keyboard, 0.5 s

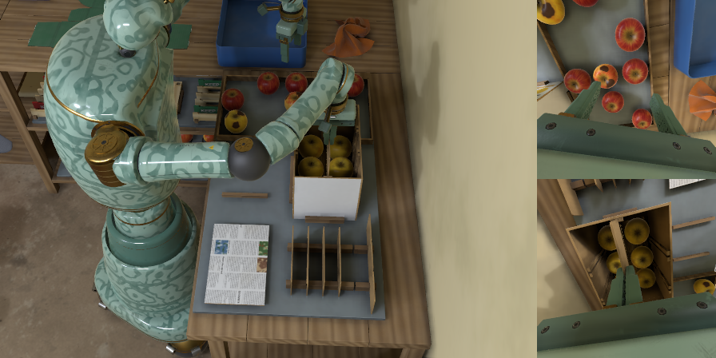R 129 1194 1059, -1 100 0, -100 -1 4, 2. L 44 1248 1466, 1 100 -1, 44 1 90, 76. Base. Camera 1454, -2 79 62, 100 2 0

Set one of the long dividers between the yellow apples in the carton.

R> f10 x2
